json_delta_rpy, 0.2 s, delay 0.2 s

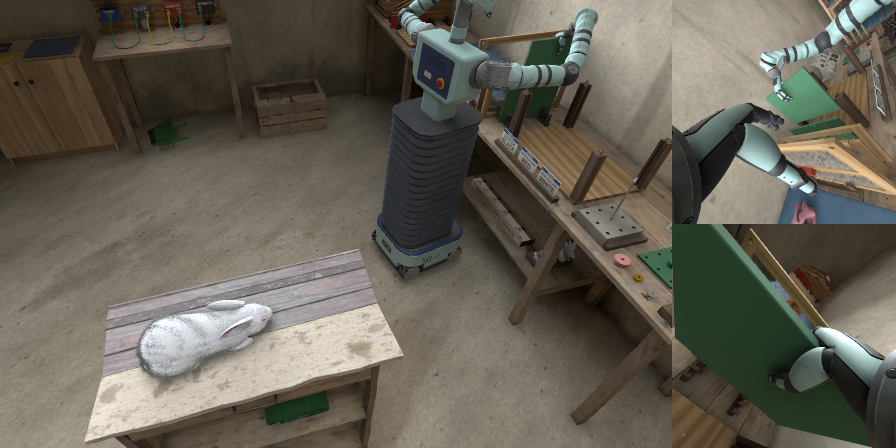R 540 -100 389, 0 -4 -100, 20 98 -4, 6, tips 13 28 104, 18 46 105, 4 47 105. L 359 257 464, 16 -30 -94, -47 82 -34, 81, tips 13 10 103, 18 -89 104, 3 -89 105. Base. Camera -1283 -1410 1241, 32 63 -71, 89 -45 0

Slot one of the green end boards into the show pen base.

{"right": {"position": {"x": -3.7, "y": -21.1, "z": 17.2}, "rotation": {"roll": 0.8, "pitch": -0.8, "yaw": -7.1}, "grip": 0.00}}
